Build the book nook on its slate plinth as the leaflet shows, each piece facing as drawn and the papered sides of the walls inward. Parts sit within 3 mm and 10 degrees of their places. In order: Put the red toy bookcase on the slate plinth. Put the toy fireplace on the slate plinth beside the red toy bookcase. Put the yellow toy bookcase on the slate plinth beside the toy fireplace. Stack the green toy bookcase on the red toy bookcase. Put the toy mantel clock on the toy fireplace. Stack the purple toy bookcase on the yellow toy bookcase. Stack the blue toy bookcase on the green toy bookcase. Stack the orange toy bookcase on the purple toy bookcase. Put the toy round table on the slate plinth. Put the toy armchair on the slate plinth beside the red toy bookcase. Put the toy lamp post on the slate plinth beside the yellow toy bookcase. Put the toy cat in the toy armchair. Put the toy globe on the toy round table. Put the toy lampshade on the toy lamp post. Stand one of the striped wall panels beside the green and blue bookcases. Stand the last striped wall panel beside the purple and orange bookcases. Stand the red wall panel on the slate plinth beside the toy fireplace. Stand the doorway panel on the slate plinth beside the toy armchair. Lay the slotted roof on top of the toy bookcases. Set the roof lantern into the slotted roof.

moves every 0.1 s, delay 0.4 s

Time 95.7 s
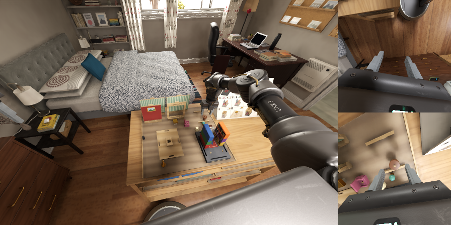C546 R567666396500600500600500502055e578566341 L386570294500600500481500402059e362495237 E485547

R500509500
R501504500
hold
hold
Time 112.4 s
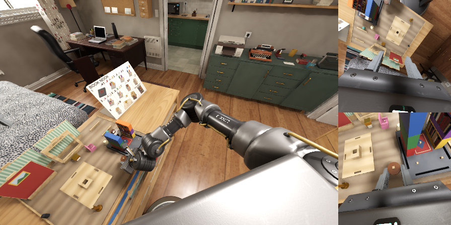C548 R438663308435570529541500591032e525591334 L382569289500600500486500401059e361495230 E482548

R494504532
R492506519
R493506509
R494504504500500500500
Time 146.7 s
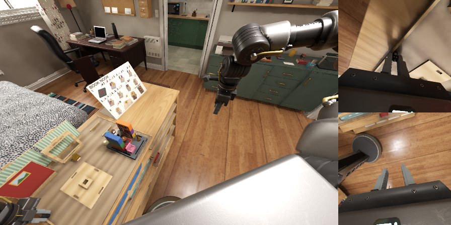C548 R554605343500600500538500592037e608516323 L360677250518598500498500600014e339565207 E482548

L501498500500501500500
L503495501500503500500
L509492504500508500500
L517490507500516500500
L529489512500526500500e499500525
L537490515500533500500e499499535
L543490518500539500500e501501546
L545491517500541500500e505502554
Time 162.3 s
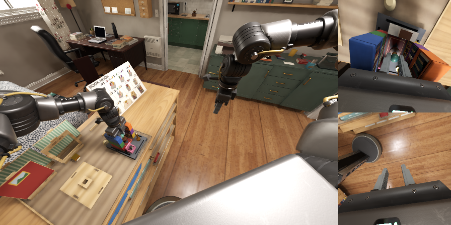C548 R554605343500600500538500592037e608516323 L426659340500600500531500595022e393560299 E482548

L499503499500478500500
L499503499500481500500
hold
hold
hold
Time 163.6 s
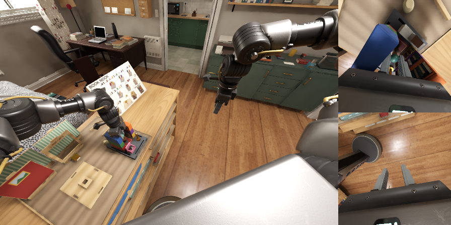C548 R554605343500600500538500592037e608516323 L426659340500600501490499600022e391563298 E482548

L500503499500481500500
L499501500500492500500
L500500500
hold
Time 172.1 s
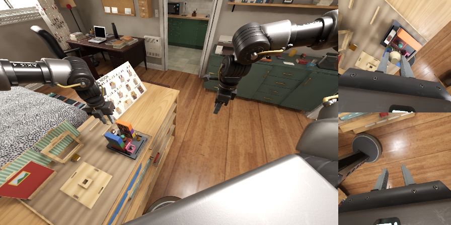C548 R554605343500600500538500592037e608516323 L423624341500600500599500488030e393526294 E482548

L535520502501538500500
L529525502501532499500
L521531501500525499500e518523511
L512536500500515500500e510532510
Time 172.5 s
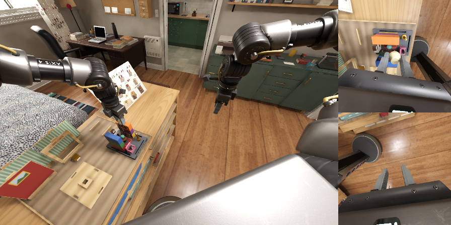C548 R554605343500600500538500592037e608516322 L436627342500600499580500440030e403525298 E482548

L505538500500507500500e505534508
L501535500e501529505
L500529500e499525503
L500519499e499520502
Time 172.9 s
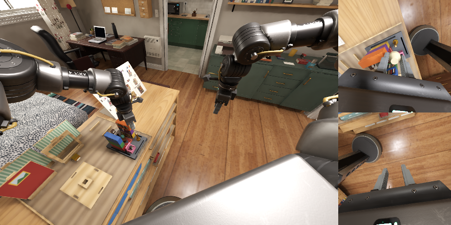C548 R554605343500600500538500592037e608516323 L447638343500600499548499413030e412532303 E482548

L500510499e497514501
L500503500
L500502500
hold
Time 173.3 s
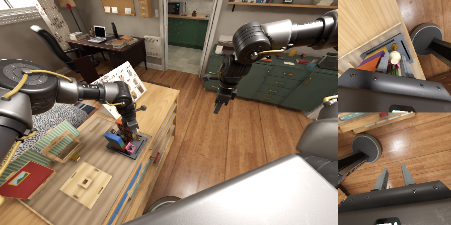C548 R554605343500600500538500592037e608516322 L448651343500600499545499411030e413544305 E482548

hold
hold
hold
hold
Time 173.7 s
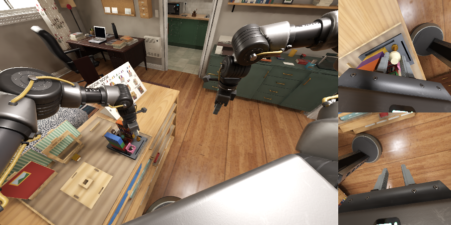C548 R554606343500600500538500592037e608516323 L448654343500600500546499411030e413549305 E482548

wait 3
L500501499
L500503499
L499506499
L499507499
L500506499
hold
L500503499
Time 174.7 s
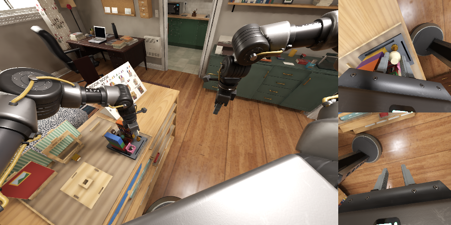C548 R554606343500600500538500592037e608516323 L448655343500600500546499411030e413550305 E482548

hold
hold
L500503500500488500500
L500503500500478500500
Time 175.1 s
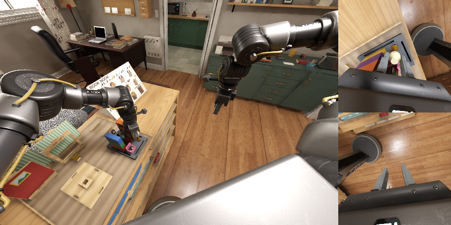C548 R554606343500600500538500592037e608517323 L448656343500600500546500411030e413551306 E482548

L499503500500482500500
hold
hold
hold
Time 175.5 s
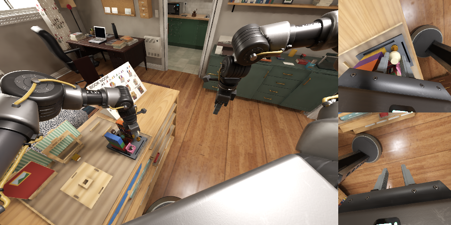C548 R554606343500600500538500592037e608517323 L448656343500600500554500416030e412551306 E482548

L500503499500488500500
L500503499500478500500
L499503500500481500500
L499503500
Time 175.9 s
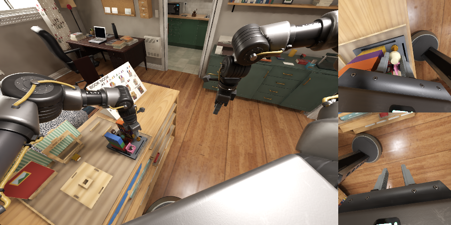C548 R554606343500600500538500592037e608517323 L447656343500600500563500422030e411552306 E482548

hold
hold
hold
L500503500499488500500
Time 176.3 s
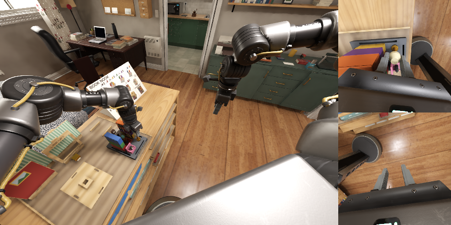C548 R554606343500600500538500592037e608517323 L448656343500600500578500437030e411554305 E482548

L500503500499478500500
L499503499500482500500
L500501500500492500500
L500499500
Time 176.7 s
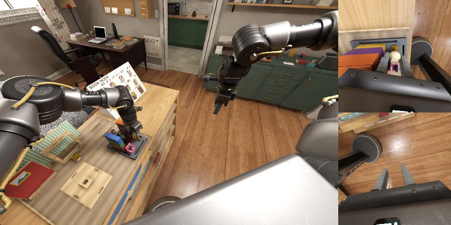C548 R554606343500600500538500592037e608516323 L448656343500600500581500442030e411555305 E482548

hold
hold
hold
L499501500
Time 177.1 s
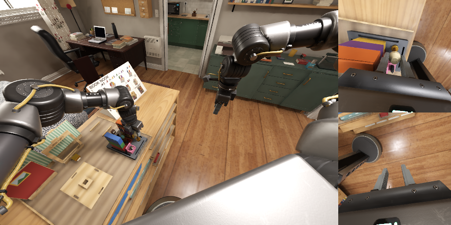C548 R554606343500600500538500592037e608516322 L448657342500600499590500456030e410556305 E482548

hold
L500502500
L500502500
hold
hold
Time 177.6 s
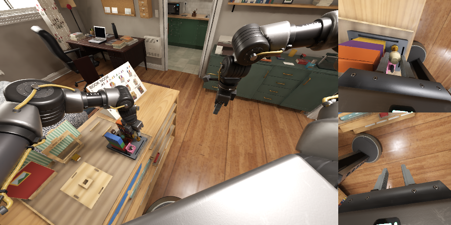C548 R554606343500600500538500592037e608516323 L447657342500600499590500456030e410556305 E482548

hold
L500500499500500500510
L500500499500500500505
hold
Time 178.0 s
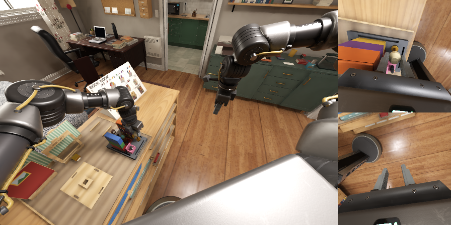C548 R554606343500600500538500592037e608516323 L447657342500600499590500456030e410557305 E482548

hold
hold
hold
L500497500
L500494500
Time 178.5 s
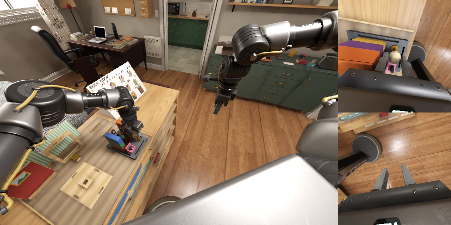C548 R554606343500600500538500592037e608516323 L448657342500600499590500456035e410557305 E482548

L500486500
L500476500
L498466500
L495460498
L485460494
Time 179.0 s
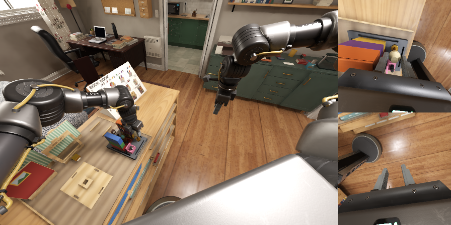C548 R554606343500600500538500592037e608516323 L448656342500600499590500456035e410556305 E482548

L474467489
L459478483500499500497
L448487478e453485476
L441493475e449489471
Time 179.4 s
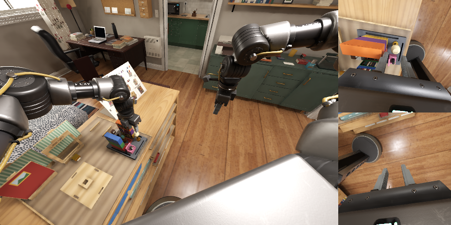C548 R554606343500600500538500592037e608516323 L445640341500600500590500456035e405544303 E482548

L438496474499499500500e448492467
L437496474e451494465
L438497474500499500500e455495463
L438496475500499500496e457495460
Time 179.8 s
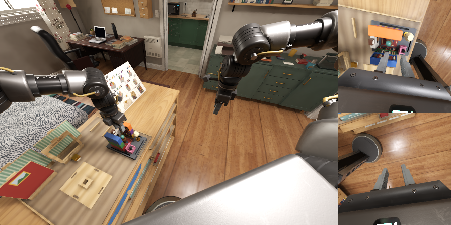C548 R554605343500600500538500592037e608516322 L429633335500600500590500457032e392538297 E482548

L439496475e461496459
L438496474499499500500e465498459
L438497474e469498459
L437496474500498500500
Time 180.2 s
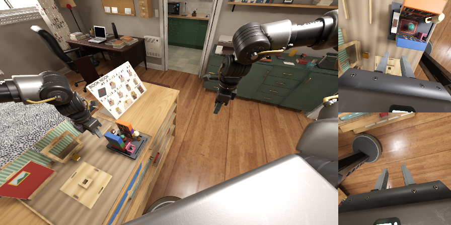C548 R554605343500600500538500592037e608516322 L404631325500600500591500458032e372535283 E482548

L438496474
L439496474
L438496474500499501500
L437496474
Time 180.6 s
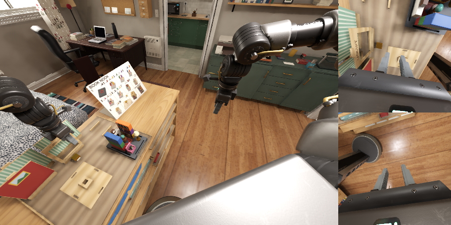C548 R554605343500600500538500592037e608516322 L379630315501600500591499459028e357534267 E482548

L438496475500499501500e490499473
L439497475e491504476
L441497476500499500500e492509481
L448500478
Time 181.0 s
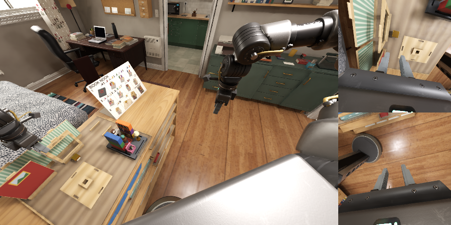C548 R554605343500600500538500592037e608516322 L354628305501600500592500460028e348535250 E482548

L458503483499499501500
L472505489
L486505495
L495503498
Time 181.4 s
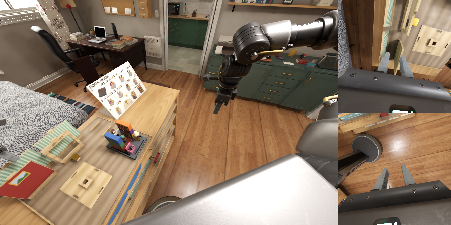C548 R554605343500600500538500592037e608516323 L327627294501600500592499462028e343538238 E482548

hold
L500500500
hold
hold
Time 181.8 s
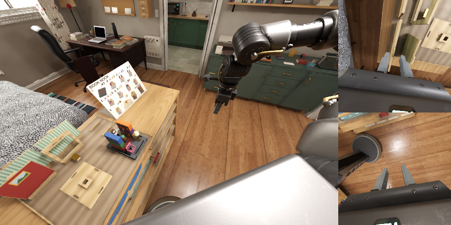C548 R554605343500600500538500592037e608516322 L319629291500600499592500462028e343540238 E482548

hold
hold
L500502500
L500504500
L499509500
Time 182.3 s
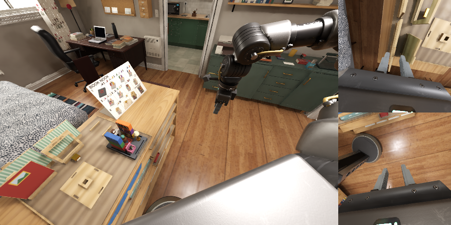C548 R554605343500600500538500592037e608516322 L319629291500600499592500462028e343540239 E482548

L498513501501500500500
L498517501e498515500
L499519500e499514502
L500517500e499511501
L501511500
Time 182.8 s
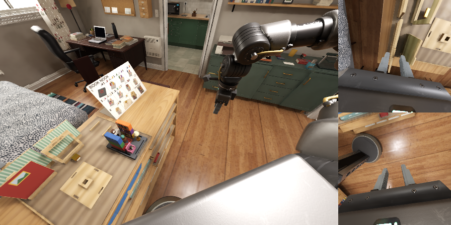C548 R554605343500600500538500592037e608516323 L319631291500600499593500462028e343540239 E482548

L500505500
hold
hold
L500500500500500500472
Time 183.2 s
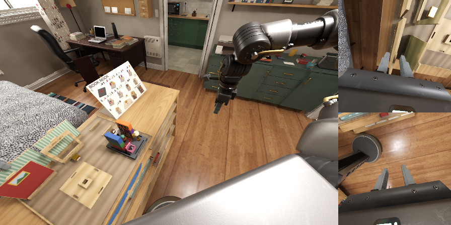C548 R554604343500600500538500592037e608516322 L318638291500600500593500462028e343545240 E482548

hold
hold
hold
hold
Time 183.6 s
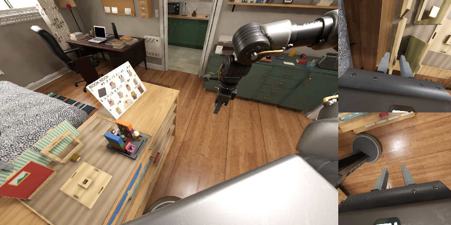C548 R554605343500600500538500592037e608516322 L318639291500600500592500462028e342546240 E482548

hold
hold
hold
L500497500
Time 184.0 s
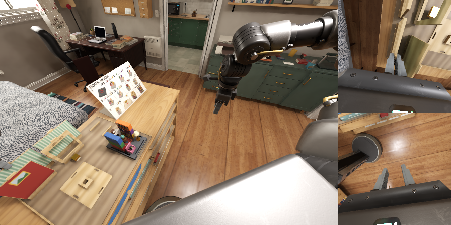C548 R554605343500600500538500592037e608516322 L318640291500600500592500462005e342546240 E482548

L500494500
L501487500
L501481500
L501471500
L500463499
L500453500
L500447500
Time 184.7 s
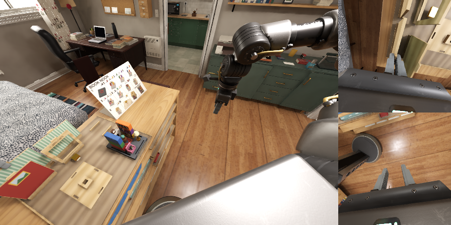C548 R554605343500600500538500592037e608516322 L318637291500600500593500462006e343545239 E482548

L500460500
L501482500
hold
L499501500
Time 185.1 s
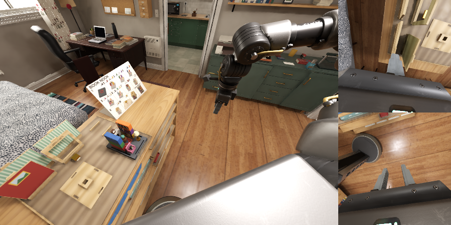C548 R554605343500600500538500592037e608516322 L318623291500600500593500462000e343538237 E482548

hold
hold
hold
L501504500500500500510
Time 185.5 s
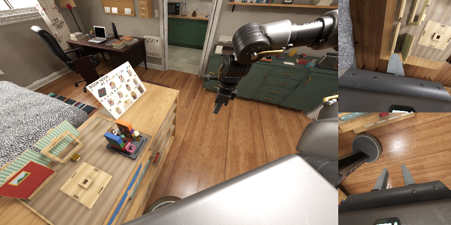C548 R554605343500600500538500592037e608516323 L318612291500600500592500462000e343534237 E482548

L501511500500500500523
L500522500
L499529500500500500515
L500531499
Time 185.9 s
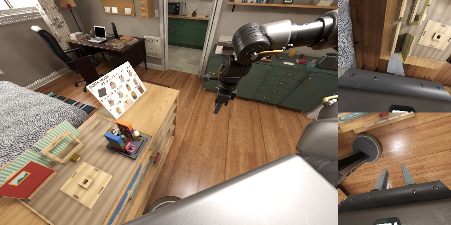C548 R554605343500600500538500592037e608516322 L318613291500600500592500462000e344534237 E482548

L500527499
L501519500
L501510500
hold
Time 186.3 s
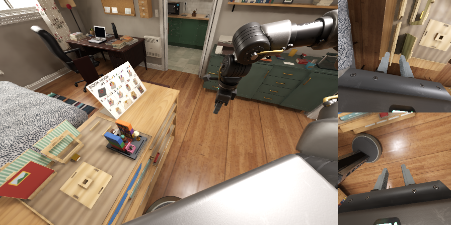C548 R554605343500600500538500592037e608516322 L318622291500600500593500462028e343539238 E482548

L500501500
hold
hold
hold
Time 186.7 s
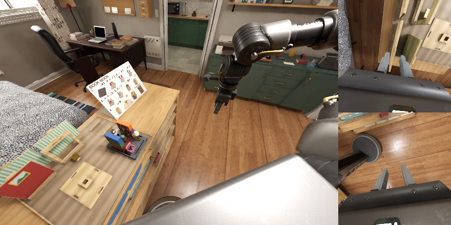C548 R554605343500600500538500592037e608516322 L319629291500600500593500462028e343542238 E482548

L500502500
L500506500
L500511499
L500516499
L499518499
L499518500
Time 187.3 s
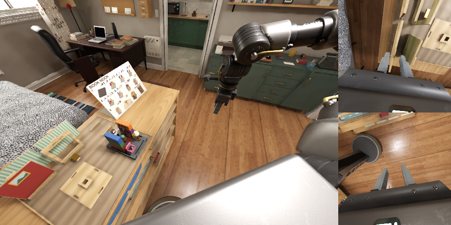C548 R554605343500600500538500592037e608516322 L318629291500600500593500462028e342542238 E482548

L500513500
L501509500
hold
L500501499
